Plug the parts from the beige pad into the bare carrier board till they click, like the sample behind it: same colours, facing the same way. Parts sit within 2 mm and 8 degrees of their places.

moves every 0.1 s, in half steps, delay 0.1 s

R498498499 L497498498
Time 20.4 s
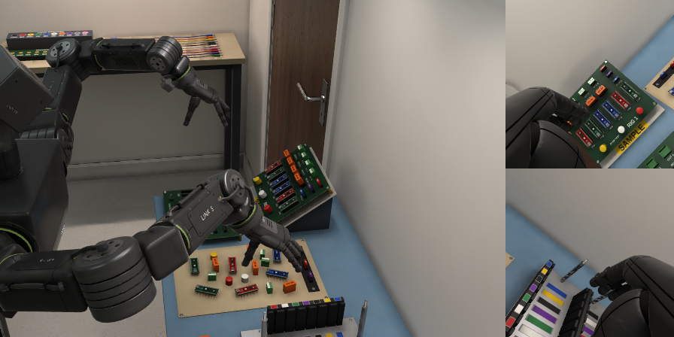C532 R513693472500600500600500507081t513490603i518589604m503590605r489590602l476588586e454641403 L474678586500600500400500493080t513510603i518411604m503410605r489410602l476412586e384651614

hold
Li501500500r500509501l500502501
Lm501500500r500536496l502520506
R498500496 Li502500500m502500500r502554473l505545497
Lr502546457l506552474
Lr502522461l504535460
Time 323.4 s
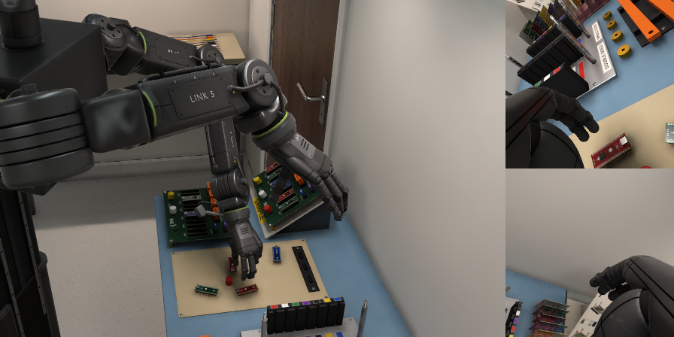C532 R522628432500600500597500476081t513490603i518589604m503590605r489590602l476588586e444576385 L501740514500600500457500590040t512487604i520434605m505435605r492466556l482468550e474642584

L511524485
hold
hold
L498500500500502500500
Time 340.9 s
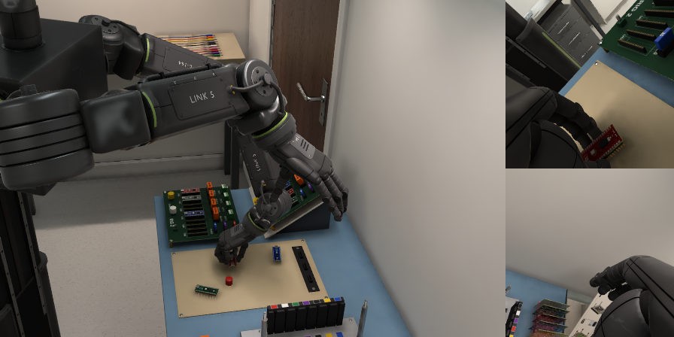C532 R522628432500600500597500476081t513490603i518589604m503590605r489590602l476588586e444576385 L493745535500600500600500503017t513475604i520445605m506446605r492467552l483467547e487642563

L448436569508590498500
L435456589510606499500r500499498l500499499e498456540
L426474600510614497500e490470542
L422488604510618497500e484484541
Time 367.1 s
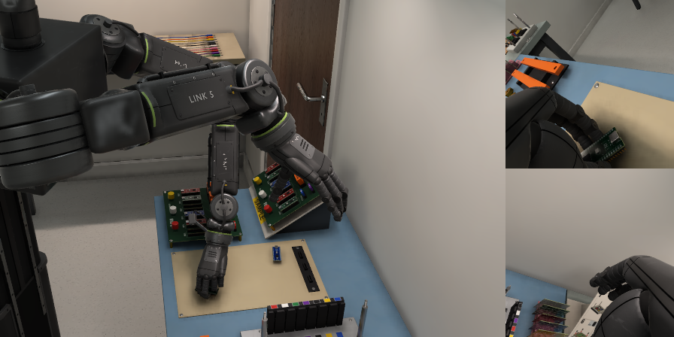C532 R522628432500600500597500476081t513490603i518589604m503590605r489590602l476588586e444576385 L479750511500600500524500597016t513477605i520448606m506447605r492466553l482467548e481643573

L492422532500490496500
L485420563498482494500r500500498l500500498
L479434595498474494500
L471456621498468492500
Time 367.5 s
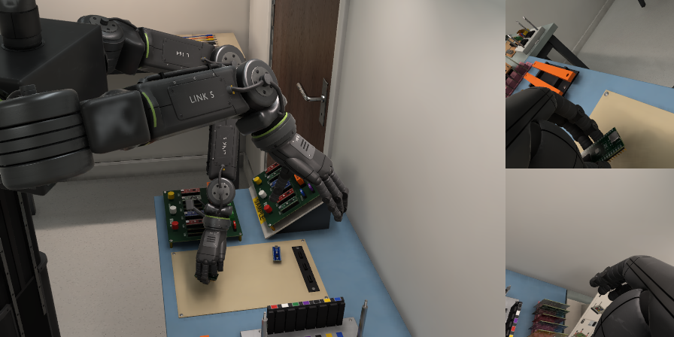C532 R522628432500600500597500476081t513490603i518589604m503590605r489590602l476588586e444576385 L478739517502600500519500598016t513477605i520448606m506447605r492466551l482467546e480632583

L469474634498464492500
L471488633501466490500r500499499l500499499
L475496621500470492500
L478498605502474492500
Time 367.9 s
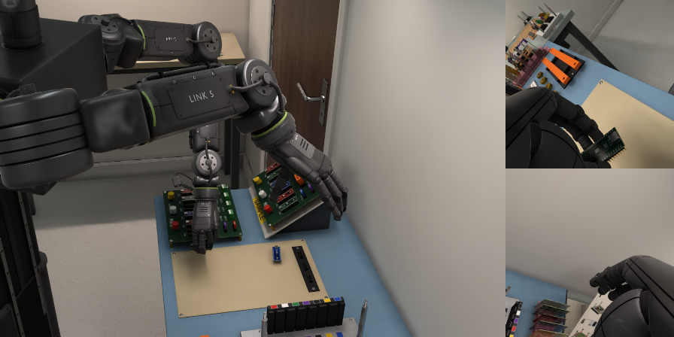C532 R522628432500600500597500476081t513490603i518589604m503590605r489590602l476588586e444576385 L474735535506600499502500600016t513477605i520448606m506447605r492466550l482467546e465629598

L483502597502476492500
L483508589502480492500
L483516587502480492500
L486526571502484494500e455508512
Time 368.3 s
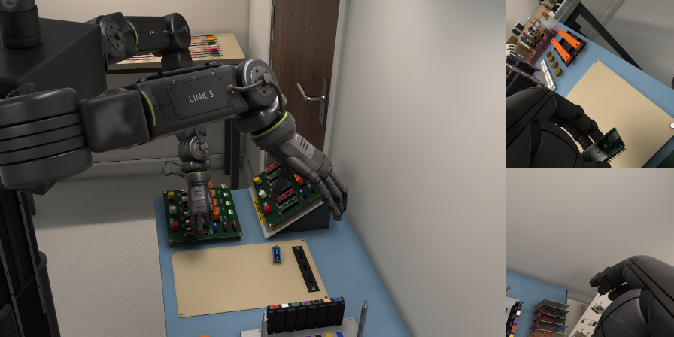C532 R522628432500600500597500476081t513490603i518589604m503590605r489590602l476588586e444576385 L471736552510600501487500599016t513477605i520448606m506447605r492465550l482466545e445628608

L491538550e474522501
L495536526
hold
L496510502
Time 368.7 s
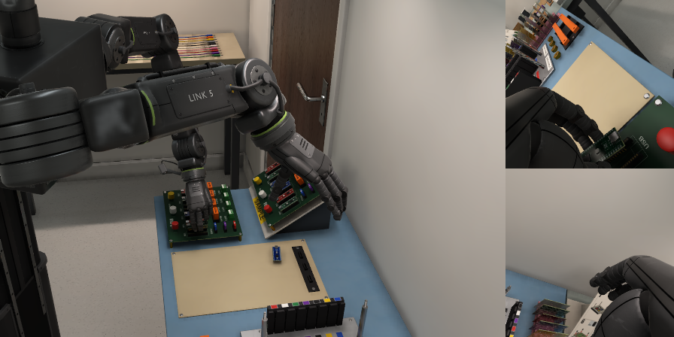C532 R522628432500600500597500476081t513490603i518589604m503590605r489590602l476588586e444576385 L470741560512599502481500598016t513477605i520448606m506447605r492465550l482466545e441632608

hold
hold
hold
L498500500496496502500
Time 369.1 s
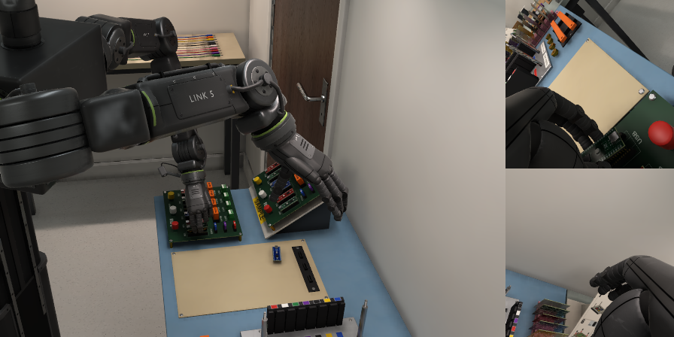C532 R522628432500600500597500476081t513490603i518589604m503590605r489590602l476588586e444576385 L469742561512599503481500598016t513477605i520448606m506447605r492465550l482466545e441632608

L498502502492494504500
L498506502
L498508502
L498508500
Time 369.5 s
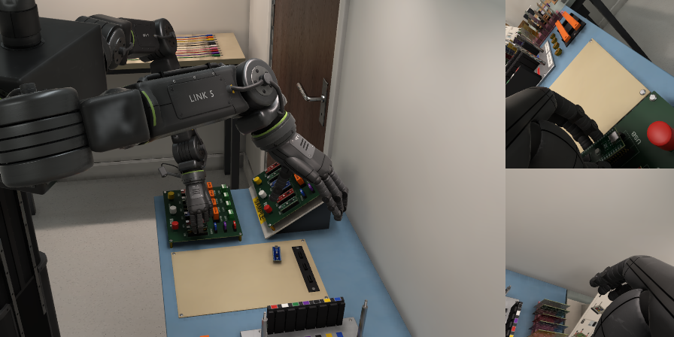C532 R522628432500600500597500476081t513490603i518589604m503590605r489590602l476588586e444576385 L469743561510599499479503598016t513477605i520448606m506447605r492465550l482466545e440633608

L498506500
hold
L498502500500500500500
hold
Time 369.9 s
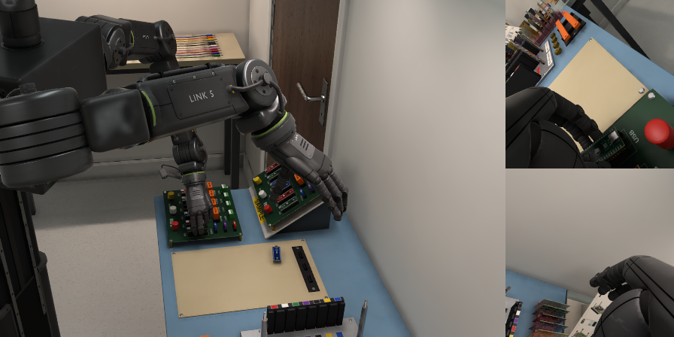C532 R522628432500600500597500476081t513490603i518589604m503590605r489590602l476588586e444576385 L470744561510599499479503598016t513477604i520448606m506447605r492465550l482466545e440634608

hold
hold
Lt500496499i500503499m500502499
Lt500501500i500501500m500501500
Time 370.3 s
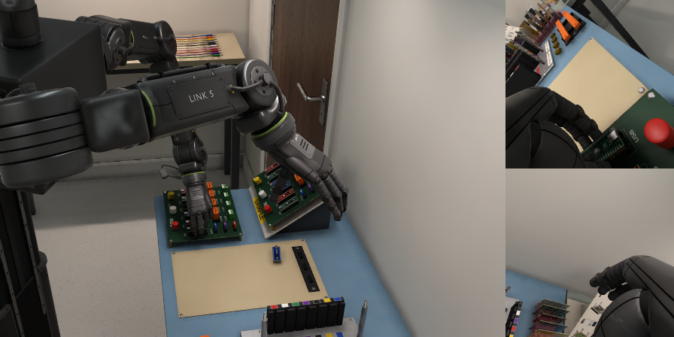C532 R522628432500600500597500476081t513490603i518589604m503590605r489590602l476588586e444576385 L470744561510599499479503598016t513477604i520448606m506447605r492465550l482466545e440634608

Li500499500m500499500
Lt500502500i500498500m500498500
L496498500t500502500i500497500m500497500
Lt500503500i500497500m500497500
